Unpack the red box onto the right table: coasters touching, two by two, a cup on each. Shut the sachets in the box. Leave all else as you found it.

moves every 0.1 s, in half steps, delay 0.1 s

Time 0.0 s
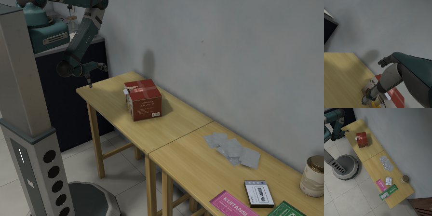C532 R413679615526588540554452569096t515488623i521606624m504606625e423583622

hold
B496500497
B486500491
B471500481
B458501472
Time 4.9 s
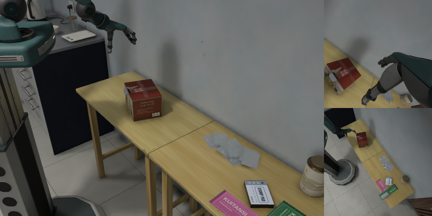C532 R453619578513599509581484557096t515488623i521606624m504606625e406489539

R453410564491478511500
R465416567491480511500
R481446548493488507500
R494478521
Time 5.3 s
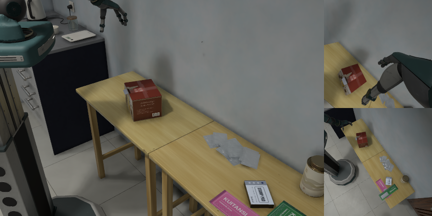C532 R444601590505600504572494569096t515488623i521606624m504606625e386481529

hold
hold
hold
R498504502500500500500
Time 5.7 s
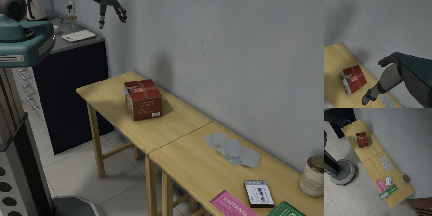C532 R444600591504600503572495570096t515488623i521606624m504606625e384480528

R500512500e500512500
R500520500e498520500
R500526500e498530498
R500532500e498534500
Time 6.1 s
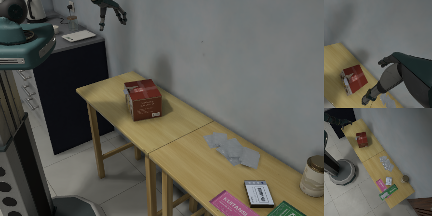C532 R443603591504600503571495570096t515488623i521606624m504606625e384482528

R500542500e500540500
R500548500e504544502
R500554500e507546507
R500552498e506546505
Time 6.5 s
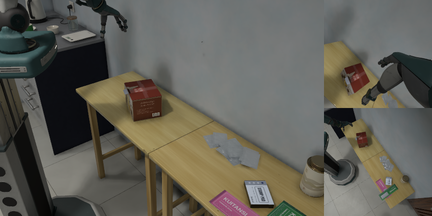C532 R443612591504600503571495570096t515488623i521606624m504606625e385490529

R500548498e502544502
R500544500e500544500
R500542500e500544500
R500542500e500544500
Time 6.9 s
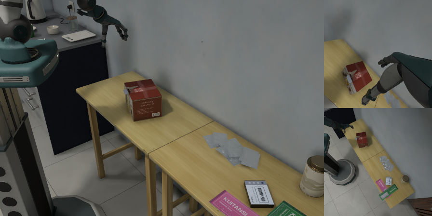C532 R443622591504600503571495570096t515488623i521606624m504606625e385500529

R500540500e498542498
R500542500e500542500
R500542500e500542500
R500540500e498542498
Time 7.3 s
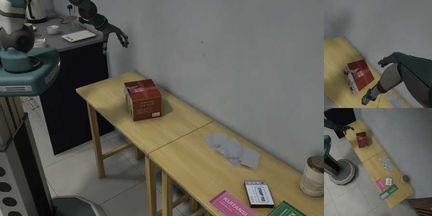C532 R443631591504600503571495570096t515488623i521606624m504606625e385509529

R500542500e500542500
R500542500e500542500
R500542500e500542500
R500540500e498542498
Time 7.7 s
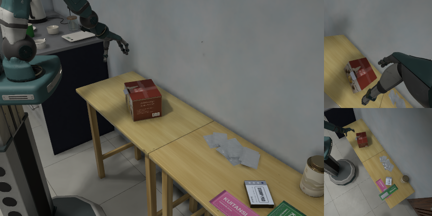C532 R443640591504600503571495570096t515488623i521606624m504606625e385518529

R500542498e500542500
R500544498e500542500
R500542500e498542500
R500542500e500542500
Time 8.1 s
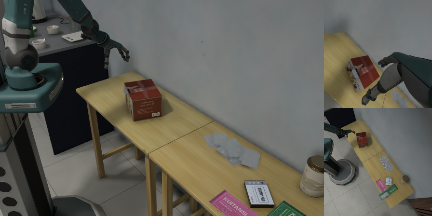C532 R443649591504600503571495570096t515488623i521606624m504606625e385527529

R500540500e500542500
R500542500e500542500
R500542500e500542500
R500540500e498542498
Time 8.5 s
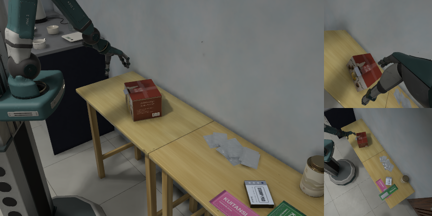C532 R443658591504600503571495570096t515488623i521606624m504606625e385535529

R500542500e500544500
R500544500e500544500
R500546500e500544500
R500544500e500544500
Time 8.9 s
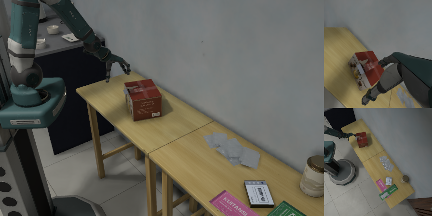C532 R443667591504600503571495570096t515488623i521606624m504606625e385545529

R500542498e500544500
R500542498e500542500
R500542500e500542500
R500538500e496542498
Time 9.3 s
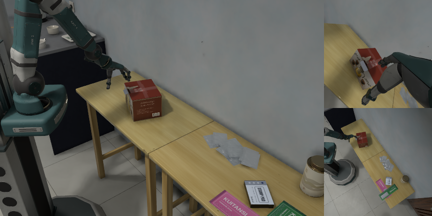C532 R443676591504600503571495570096t515488623i521606624m504606625e385554529

R500530500e491540491
R500520500e493530493
R500512500e496516498
hold
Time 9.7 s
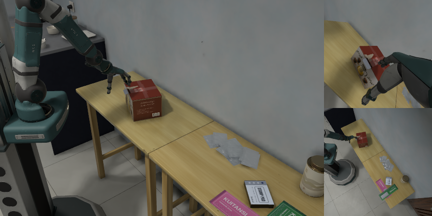C532 R443681591504600503571495570096t515488623i521606624m504606625e384562528

hold
hold
Rt505503501i500503499
Rt534524502i501513494m500508499
Rt557554489i503522488m500522495
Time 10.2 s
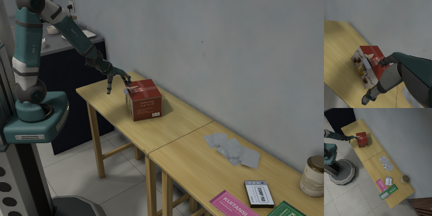C532 R443682591504600503571495570096t516489623i521606624m504606625e384562528

Rt552580469i505531477m500535486
Rt515588454i504525479m500531484
Rt485566461m500520486
Rt477536479i501507493m500510491
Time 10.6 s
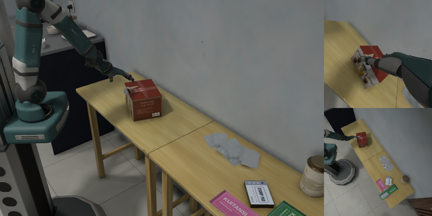C532 R443682591504600503571495570055t580567596i525635606m504640614e384562528

Rt488511495i501501499m500504497
Rt496497506i502497503m500482512
Rt492489513i503487511m501424517
Rt484484515i503481514m501395479
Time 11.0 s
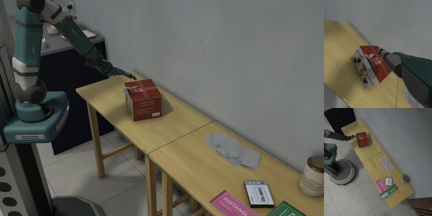C532 R443682591504600503571495570027t559600578i527639602m504646610e384562528

Rt476482514i501476515m501418444
Rm501466444
Rt489495500
Rt496498499i500496502m500501492
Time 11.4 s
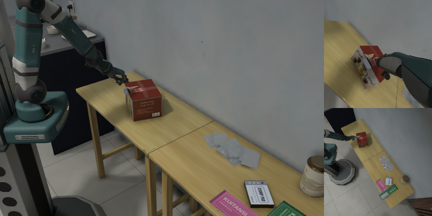C532 R443682591504600503571495570000t536581596i529614620m505540572e384562528

Rt500498499
R499512494500502500500m500500499
R500534484500504500500i500499500
R502552476500506500500t500499500
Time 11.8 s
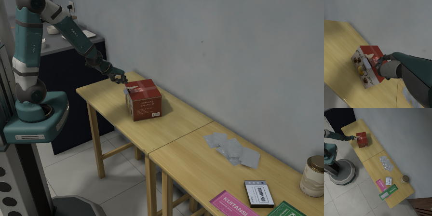C532 R443683591504600503572495569000t533579594i529611621m505540564e385562528

R503556472500506500500
R503554472500506500500
R504548476500506500500
R508534485500504500500
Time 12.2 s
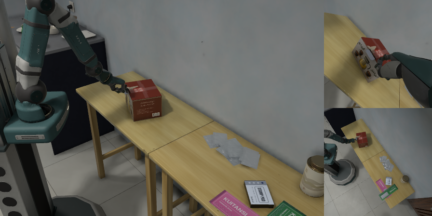C532 R444694586504600503575495566000t533578594i529610621m506540564e392565534

R511514493
R512498499500502500500
R508492501
R508490503
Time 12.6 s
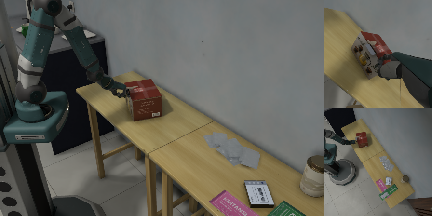C532 R445698584503600503576495565000t533578594i529609622m506540564e396567536

R506486501
R508482501i499503499
R506476501i499504499
R506474503i499505498
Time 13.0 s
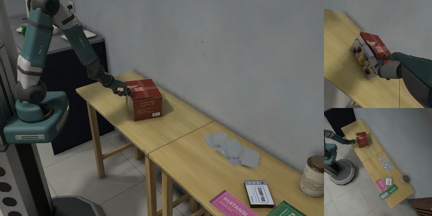C532 R446695584503600503576495564000t533578594i529607622m506540564e394566535

R508470503
R508468501i500505498
R508466501500502500500i500506498
R500480498
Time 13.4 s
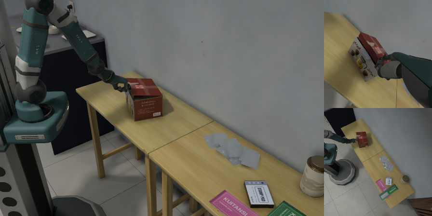C532 R447689585504600503576495564000t533578594i528608622m506540564e390564531

R488504495500500500500i500505498
R482528494500498500500
R484544494i500499500
R490542495i500497501
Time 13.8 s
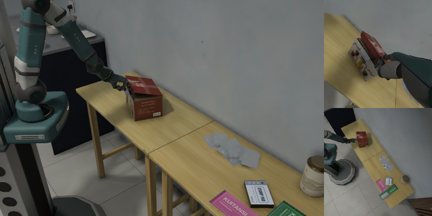C532 R446689584504600503576495565000t533578594i528614620m506540564e389563530

R494524497i500497501
R498506500
hold
hold
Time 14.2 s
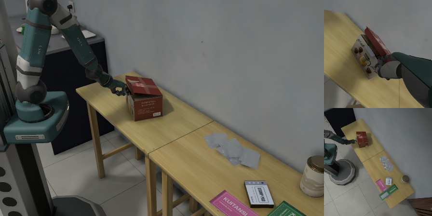C532 R444695583504600503576495565000t533578594i528611621m506540564e393565534

hold
R512500503
R521498506500502500500
R521488506502502498500
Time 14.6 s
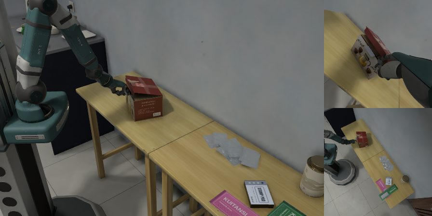C532 R445695584504600503576495565000t533578594i528610621m506540564e393565534

R518472506505502492500
R518458506509502487500
R523452506514502483500
R533450511518504478500
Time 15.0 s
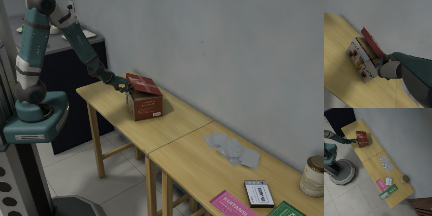C532 R449690585508599507577489563000t533578594i529608622m506540564e391564532

R541450514521504474500
R549452517521504474500
R556454520519504476500
R566456523516506482500
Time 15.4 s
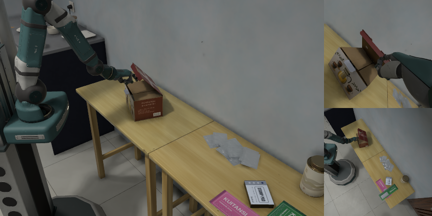C532 R458679589525595520574468559000t533578594i529610621m506540564e389563530

R576458528512506485500
R582468528507506489500
R585476531505506490500
R587486531505506494500
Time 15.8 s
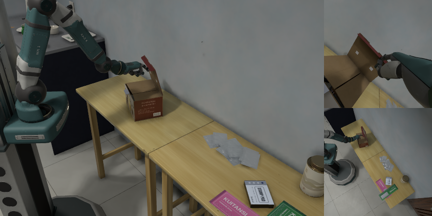C532 R473670595536589527572455552000t533578594i528610621m506540564e394565532

R588492529
R582502526500504498500
R574512526500504498500
R566518523
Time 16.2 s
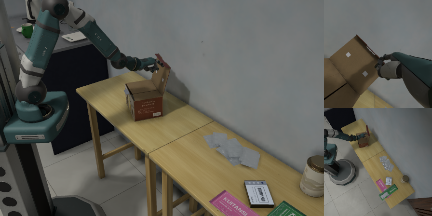C532 R491669601539588527573452549000t533578594i528610621m506540564e403570537

R555520518500502500500
R533512509500502500500
hold
hold
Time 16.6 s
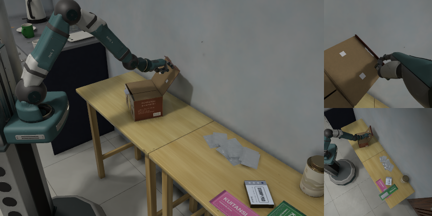C532 R503672605540588526574453548000t533578594i529609622m506540564e412576541

Ri500502500
hold
Rt499498502i499501500
Rt499485515i496501500m500500501
Rt493453531i492499501m500501505
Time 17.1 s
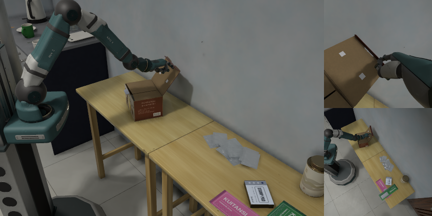C532 R503672605540588526574453548000t533578595i529608622m506540564e412576541

Rt488426528i489498501m501501506
Rt486429514m501502508
Rt488453499i494499500m500503506
Rt493476495
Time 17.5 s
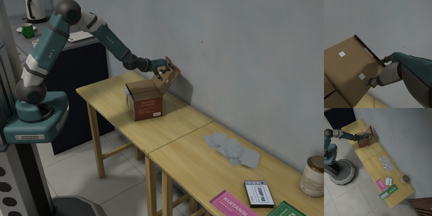C532 R503672605540588526574452548047t522511628i518606623m506541571e412576541

hold
hold
R462500502490492499500t499507501i499492502
R425500504478482500500t500516500i500481497
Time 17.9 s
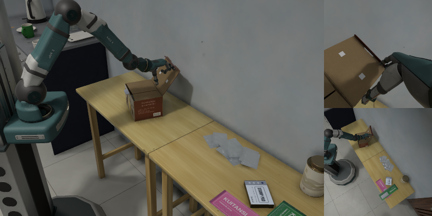C532 R503672605540588526574452548071t516488623i515606623m506544574e412576541

R407498505472476499500t500516498
R409500505472474499500t500512494i501486489
R417510508472474499500t500506493i500495492
R426518513472474499500i500497494
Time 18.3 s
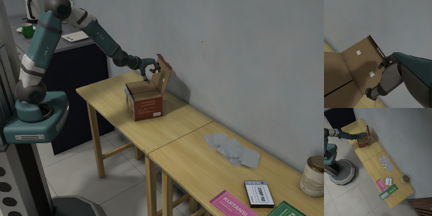C532 R486672605538591516565461566043t516506622i516585619m506544574e402570539

R446532517472474497500t499503494i499501499
R462542520472474495500t500504498i500497499m500500499
R470550521472474495500t500502497i500500499m501500500
R472552521475472493500t500501498
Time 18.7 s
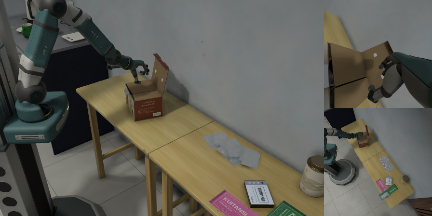C532 R474678607538592505550475583037t515510615i515582614m506544574e399569540

R472552521475472493500i500502500
R474550519477474494500
R483532512484484496500m499500500
hold
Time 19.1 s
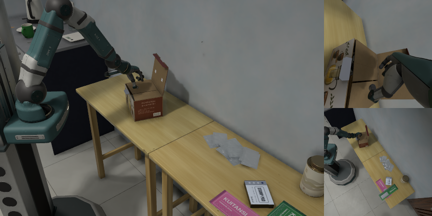C532 R469689611543590495531490594036t515512613i515582613m507544574e403573547

hold
hold
R497516506500500500500
R495532510500498500500
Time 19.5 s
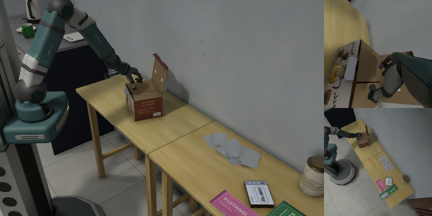C532 R468691612543590494529492596036t515512613i515583613m506544574e403574548

R495534510
R497526506
R495514506500498500500
R495506510
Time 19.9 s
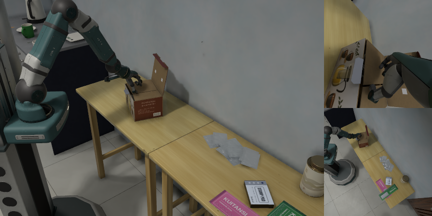C532 R467697613543590495528492596036t515512613i515583613m506544574e406577552

R495498512500498500500
R495490512
R497478510
R497464508500498500500
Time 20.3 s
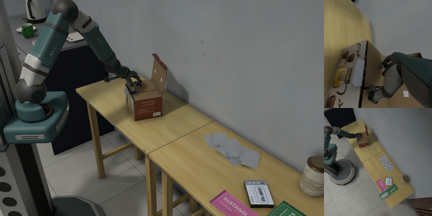C532 R466697615543590495526492596038t514510613i515583613m506544574e405577552

R497450510
R494442516500498500500
R492438521500496500500t502502499
R489440529500494500500
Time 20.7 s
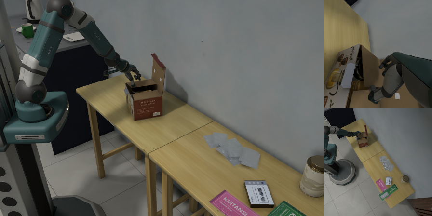C532 R465687617543590496525492597038t514510613i515583613m506544574e401573549

R488444535500494500500
R486450541502494500500
R483454547502492500500
R481460552500490500500t502502500
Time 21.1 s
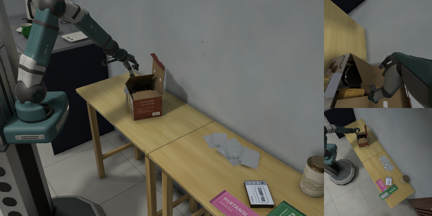C532 R463676624544590498520492598037t515511612i515583613m506544574e396570546

R478468556500490500500
R476474558502490500500
R476482562502490500500
R475488564502490500500t504501500
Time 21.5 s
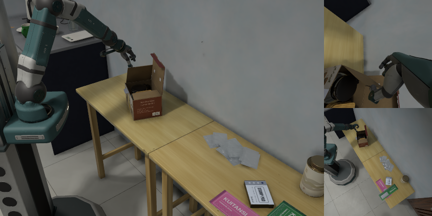C532 R459668635544590501514493599036t514511612i515583613m506544574e393570547

R475496564500490500500
R473504564500490500500t505500501
R473512566502490500500
R473518564502492500500
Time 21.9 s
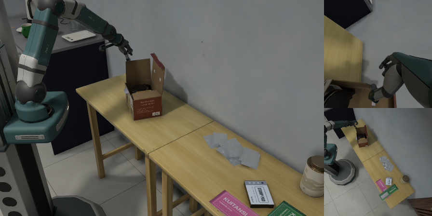C532 R454665647544590504506493600035t514513611i515583613m506544574e393572552

R474526560502492500500t505497502
R474532558502492500500
R474540556500492500500t505494502
R477546552500492500500t504492502
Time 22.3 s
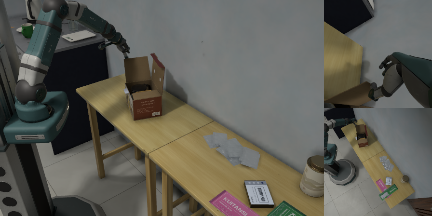C532 R449667660543590507500492600032t515516611i515583613m506544574e394577560

R479542550502494500500t498498500
R481540544502494500500t496501499
R487526527
R493510511
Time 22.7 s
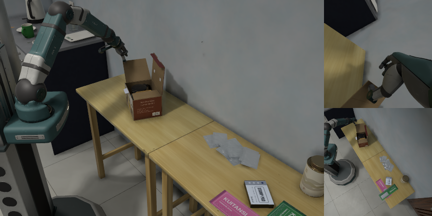C532 R445677670543590508496493600038t517510613i515583613m506544574e396584569

hold
hold
hold
hold
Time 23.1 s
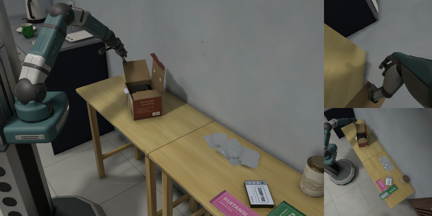C532 R444678672543590509495492600036t515511612i515583613m506544574e396585570

Rt500498503i499503504
Rt503491508i499510509
Rt501484511i500518510
Rt495481507i501517506
Rt498486503i501508502
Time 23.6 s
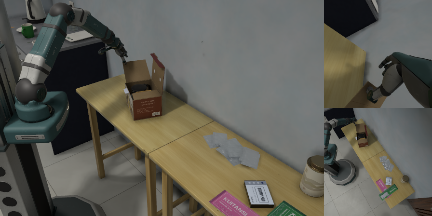C532 R444678672543590509495492600052t517502621i514595623m506544574e396585570

Rt501494500i501504500
Rt502497500
hold
R500492498502502500500
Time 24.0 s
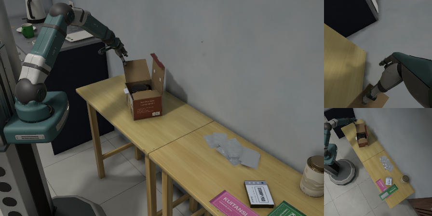C532 R444678672543590509495492600070t516489623i515605624m506544574e396585570

R503454486505510507500
R505412472511518513500
R508392463512524517500
R515402455512526519500
